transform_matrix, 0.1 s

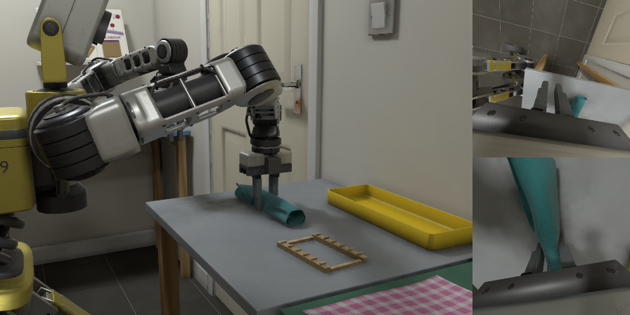R 473 34 15, -1 0 -100, 100 3 -1, 26. L 324 242 151, 0 0 -100, 100 3 0, 14. Base. Camera -8 -978 347, 37 91 -20, 93 -38 -1
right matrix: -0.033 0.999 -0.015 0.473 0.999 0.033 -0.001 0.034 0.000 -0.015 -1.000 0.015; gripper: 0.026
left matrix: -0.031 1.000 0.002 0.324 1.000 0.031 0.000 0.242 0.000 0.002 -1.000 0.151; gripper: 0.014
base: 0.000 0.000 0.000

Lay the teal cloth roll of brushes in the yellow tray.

right matrix: -0.024 1.000 -0.002 0.480 1.000 0.024 -0.001 0.032 -0.001 -0.002 -1.000 0.015; gripper: 0.016
left matrix: -0.031 1.000 0.001 0.325 1.000 0.031 0.000 0.242 0.000 0.001 -1.000 0.151
